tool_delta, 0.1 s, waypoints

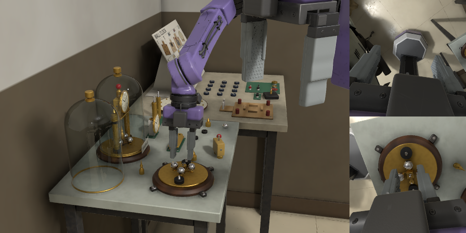R 10 463 900, -5 98 -18, -97 -1 23, 33. L 121 137 446, 0 100 0, -44 0 90, 94. Base. Camera 551, -1 37 93, 100 2 0

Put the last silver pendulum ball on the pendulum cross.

R382478467500502500500 L500500499500500500500 B500500500
